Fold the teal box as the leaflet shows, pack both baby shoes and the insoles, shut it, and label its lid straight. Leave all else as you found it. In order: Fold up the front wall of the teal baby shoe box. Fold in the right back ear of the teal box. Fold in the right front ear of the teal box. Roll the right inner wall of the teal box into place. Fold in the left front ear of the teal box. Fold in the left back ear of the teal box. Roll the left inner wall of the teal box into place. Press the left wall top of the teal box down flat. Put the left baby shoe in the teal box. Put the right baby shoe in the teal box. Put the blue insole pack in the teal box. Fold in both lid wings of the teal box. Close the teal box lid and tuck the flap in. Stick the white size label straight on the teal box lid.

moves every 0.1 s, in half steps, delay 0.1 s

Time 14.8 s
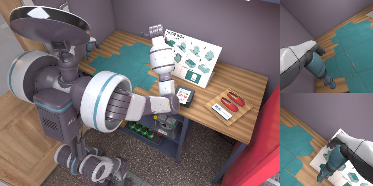C550 R523728540500600499541500591119t521486652i530630654m506630655e529739424 L397739556500600500459500409119t521513652i530370654m506370654e321750466

hold
B495501495
B483502483
B466505466
B452508452
B444509445
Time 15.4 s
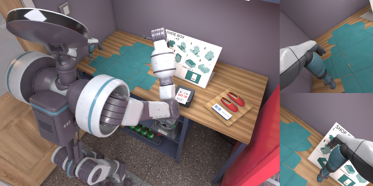C550 R529729527500600499547501589119t521486652i530630654m506630655e528739414 L404740551500600499454499411119t521513652i530370654m506370654e322750465

B445509446
B454507454
B469505468
B486502485
hold
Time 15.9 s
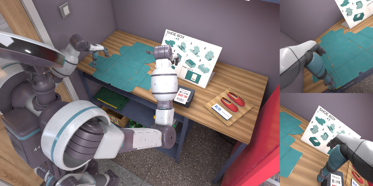C550 R535727486500600500560500580119t521486652i530630654m506630655e517740375 L416738529500600500441500420119t521514652i530370654m506370654e323750459

hold
hold
hold
hold
hold
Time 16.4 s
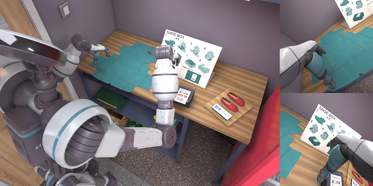C550 R536728488500600500560501580119t521486652i530630654m506630655e517739374 L417739531500600500441500420119t521514652i530370654m506370654e323750459

hold
hold
hold
hold
Le513508495
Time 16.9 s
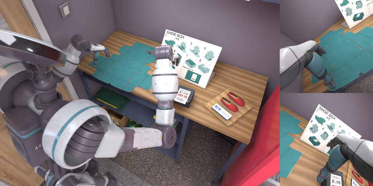C550 R536728488500600499560501580119t521486652i530630654m506630655e517739374 L417739531500600500441500420119t521514652i530370654m506370654e323750459

Le535522484
Le553534476
Le561534473
Le562532475
L501498502e563528477
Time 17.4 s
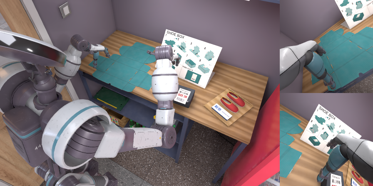C550 R536728488500600499560501580119t521486652i530630654m506630655e517739374 L417739531500600499441500420119t521514652i530370654m506370654e332755455

Le560526479
hold
hold
hold
hold
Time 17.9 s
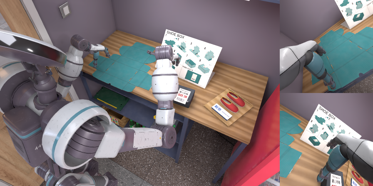C550 R536728488500600500560500580119t521486652i530630654m506630655e517739374 L417739531500600499441500420119t521514652i530370654m506370654e342760451

hold
hold
Lt500501500i500498499
Lt500509496i500489495m500494497
Lt498518491i500480488m500486491
Lt501525484i500475482m500475483
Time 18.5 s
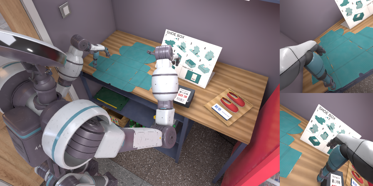C550 R536728488500600500560500580119t521486652i530630654m506630655e517739374 L417739531500600499441500420119t521521649i530361649m506364651e342760451

Lt501522484i500479483m500475481
Lt500514486i500490490m500484486
Lt499506492i500495493m500493492
Lt499502496
Lt500501499
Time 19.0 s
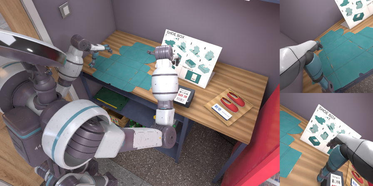C550 R536728488500600500560500580119t521486652i530630654m506630655e517739374 L417739531500600499441500420119t521544631i530342632m506341632e342760451

R485504518503494498500 L503502521504504495500t500496502i500505505m500504504
R462514550511484496500 L510502564510514489500t501494507i500509509m500508508
R441522577516476495500 L514504599514522485500t500490509i500511510m500510510e505488525
R433526588518472494500 L514506615516524484500t500489510i500511510m500511510
R434524590519470493500 L516508614518522483500t500488508i500511508m500511509
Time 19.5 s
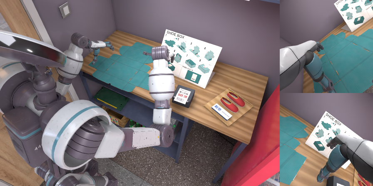C550 R528730498502600507550493586119t521486652i530630654m506630655e514741376 L419740544507600505433509427119t521537638i530350640m506348640e342758454

R437526586521470492500 L515504612518522483500t500491506i500511508m500512508
R436524584522472494500 L516502609518524480500t500494503i500511507m500512507
R434524585520472495500e490496515 L515504612518524480500t500497502i500511507m500511507e518474543
R432526586520472495500e508484514 L517514611517522481500t500498501i500505503m500504503e527474542
R437524586520470495500e508482518 L519528607514518485500t500496503i500505503m500504503
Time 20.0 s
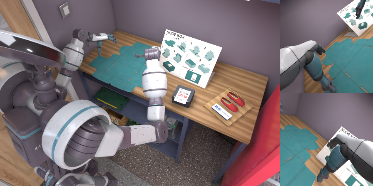C550 R512736521505597523526476594119t521486652i530630654m506630654e508743382 L425741572524596515422529444119t521524646i530366652m506366652e345752464

R443534585520472495500e512478521 L521550595512512488500t500494504m500503502
R455544585519476496500e507478524 L522572577508506493500t500491505
R480560577514482496500 L519570552t500496501i500504502m500503501
R505580564 L512540525t500488503i500509503m500506501
R521570543 L504512507t500497501i500501500m500501500
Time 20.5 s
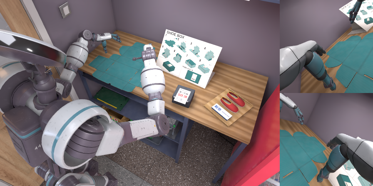C550 R502747543503593536506464593119t521486652i530630654m506630654e509737388 L430754592532593518420537453119t521516651i530371654m506370655e353746472

R514540520 Lt500493503i500502501m500502500
R505508504503500501500 Lt500489503i500504501m500503500
Lt500502499i500495498m500498499
Lt500505498i500494498
R500502500 Lt500509498
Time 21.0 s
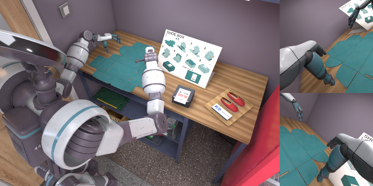C550 R505754546502593537506463593119t521486652i530630654m506630654e507737391 L431755592532593519420537453113t521508653i530375655m506372655e353746472

hold
hold
R502522499 L502520499
R503542498 L502540499
R503548498 L502546499
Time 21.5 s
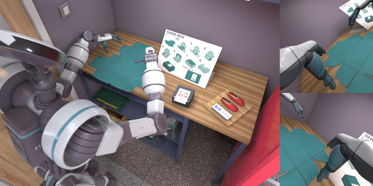C550 R505759546502593537506463593119t521486652i530630654m506630654e507738390 L431759592532593519420537453119t521514652i530370653m506370654e353747471

R503528501 L503530501
R501516502 L501520502
R499520498 L499520498
L499512498
hold
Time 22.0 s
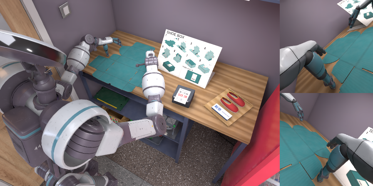C550 R505763546502593537506463593119t521487652i530630654m506630654e506739389 L431763592532593519420537453119t521513652i530370653m506370654e354748470

hold
R501508502 L501508502
Rt501498499
R495506499 L501506495t502502499
R482504492t501497499 L502502480
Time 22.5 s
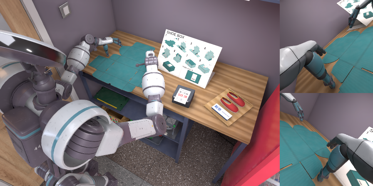C550 R505763546502593536506464593119t521487652i530630654m506630654e506739389 L431763592531593518420536452119t520512652i530370653m506370654e353748470

R474504476503504501500 L504500463501508497500t503503499
R470504453503510501500t504497500 L504500451501522497500
R473504435502516499500 L495500447501524497500
R472504428502518499500t504497499e477552437 L483502447501518497500
R468504430502516499500e487540438 L480502458t503502499
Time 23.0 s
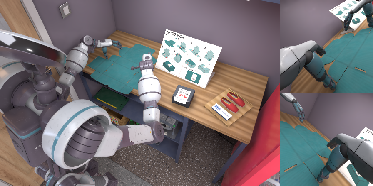C550 R499763536505593536512463592119t521486652i530630654m506630654e502746382 L431763581533593515415537463119t521514651i530370653m506370654e349750467

R463504433503512501500e487534443 L487502478
R468502449 Lt503502499
R480504474t502499500 Lt505499500
R502492499 L504492511t505497501
R523472515 L507472528t504495502
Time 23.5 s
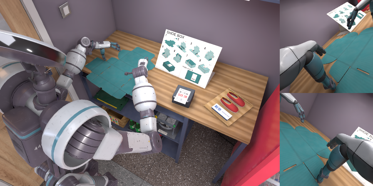C550 R492763525507593537518462591119t522485651i530630654m506630654e499753371 L428763577534593514414537465119t522516650i530370653m506370654e346752464

R526458517496492500500t500504502i500497501m500497500 L505448525t503494502e513480530
R510460513490476503500t498508502m500498500 L497430499t497498501e500486516
R491478508482460506500t498515504i500493502m500496501 L480436458500498500500t496501500i500502500m500504500e478510483
R480492505479452508500t499502501i500499500m500498500 L463456425501492497500t496499501i500503501
R477506504478448510500t500502500i500497500m500495500 L449486402502488496500t498495501m500506500
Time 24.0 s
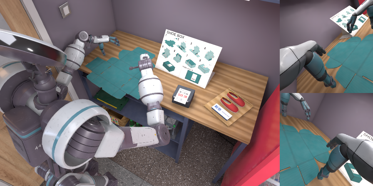C550 R494756528499595530502470595111t522494654i530625655m506627655e509744377 L427749576534593515415538464119t523512652i530372654m506372654e346749468

R474510504478446510500t500500499i500497500 L447496394501488495500i500504501m500505501
R475510505478446510500t500506500i500496500m500494500 L447492394501488495500t500493500i500507500m500506500e453548396
R476512507478446510500t500507500i500496500m500495500 L447492394500486496500t500495500m500505500e459542394
R475514505478446510500t500506499i500494500m500493500 L447494394501486497500t500495500i500504500m500505500e462538392
R475512505477446509500t499505499i500497500 L448494396501488495500t499495500i500505500m500505500e463532390
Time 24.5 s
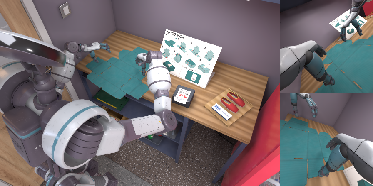C550 R488759528483598508460486590099t522500654i530619655m506620655e518729389 L413747551536591521421542454103t522503653i530380654m506380654e333761444

R474512506477446509500t499507500i500495500m500494500 L452502398501492495500t500494500i500506500m500505500e468528387
R472514507477446509500t500504500i500493500m500495500 L457516400502496492500t500494500m500505500e473524379
R476510507482458506500i500497500m500495500 L468534403504500491500t500494500i500505500m500505500e477520370
R486506504490478503500t500502500i500497500m500495500 L476550405506504487500t500495500i500506500m500505500e480514363
Rt500499500i500501500m500499500 L481556404508508486500t500495500i500506500m500505500e474504365
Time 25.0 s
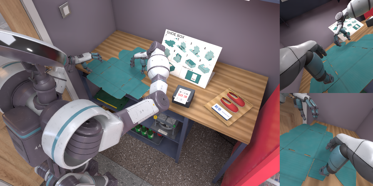C550 R482761528478596483427495568086t522506654i530612655m506612655e510716410 L402750527540588526427548452087t521495653i530387654m506388654e325768414

Rt500507500i500495500m500498500 L483558403508510486500t500495500i500505500m500505500e440484371
Rt500499500i500501500 L482556406508508486500t500493500i500506500m500507500e429472379
Rt500501500i500498500 L481558409508508486500t500496500i500506500m500505500e417456386
Rt500506500i500496500m500496500 L484550430505506488500t500496500i500505500m500505500e439464413
Rt500499500i500501500m500499500 L492526463t500496500i500505500m500505500
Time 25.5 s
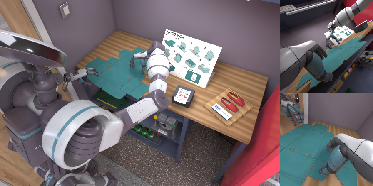C550 R481762528478596482426495567082t521508654i530610655m506609655e509715412 L398764503552580530430560461071t522488653i529397654m506396654e311764382

Ri500502500 Lt500498500i500502500m500501500
Ri500501500 L503502501500502500500t500489500i500507500m500503500
Rm500501500 Lt500499500i500501500
L498500501t500494500i500504500m500503500
Lt500503500i500498500m500501500
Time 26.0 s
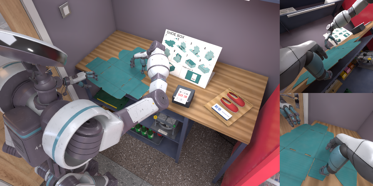C550 R482762528478596482426495567081t521507654i530609655m506608655e509715412 L397766501554579529431562463059t522481653i529403654m506400654e306762377

hold
R502510496 L504512502
R506528494500502500500 L508530505
R508538493 L514542512500502500500
R504534495500502500500 L520538523
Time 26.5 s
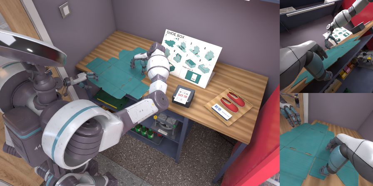C550 R482765527478596482427495568081t521507654i530609655m506608655e509716411 L398769501554579529431562463061t521483653i529401654m506401654e307762377

R502526499 L526524533
R500528500 L530512538
R500530500i500501500 L526486536499496503500t500499500i500501500e522514538
Rt500508500i500496500m499498500 L519446528496488505500t500494500i500503500m500502500e526514529
R501530497t500515500i500492500m499496500 L514416524495482508500t500498500i500501500m500501500e530516524
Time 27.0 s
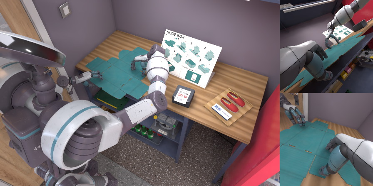C550 R482768527479596483427496568083t522505654i530609655m507607654e508717411 L404771509554579529431561462061t522483653i529401654m506401654e312765385

Rt500519500i500490500m499495501 L515404526497480506500t499500500i500504500m500504500e537518532
Rt500518500m499496501 L517406529497480506500t500494500i500504500m500501500e547520544
Rt499514500i500498500m499496501 L520408534496482505500t501483498i500510499m500504499e555522558
Rt499508500i500503500m499497501 L526412540495484508500t501479497i500510499m500504499e561520576
Rt499504500i500505500m500498501 L532418546493484509500t502476495i500513498m500506499
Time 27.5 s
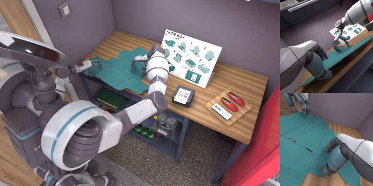C550 R482768527479596483427496568073t523510654i530600655m506608654e508717411 L408748515544583534435556448046t522474653i529410654m506405654e322769394

Rt498502500i500505500 L537422550489484513500t501488498i500505499m500503500
R501530497t498501500i500504500m500499501 L539432554482484517500t501490497i500505498m500503499
Rt498500500m499500501 L541440557478484522500t500499500i500499500m500500499e569484657
Ri500502500 L542448559476484526500t500495498i500501499m500501499e569468664
Rt498500500 L544454560472488528500t500501501i500498501m500499501e565452666
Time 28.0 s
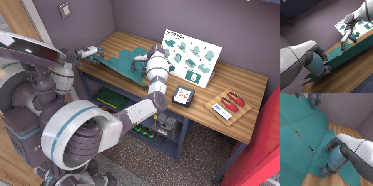C550 R482768528479596483427496568077t523509653i530606655m506607654e508717411 L416732527527592527436538433024t523459650i529418652m506410653e338770423

Rt498500500i500502500 L546458563470492527500t500496499i500501500m500501500e564438664
Rt498499500m500501501 L539470558468494517500t500495499i500502500
L525486543469498499500t501484495i500513497m500512498
L514498531470500488500t500491498i500508499m500509500
L509504527470500481500t500490497i500508498m500509499
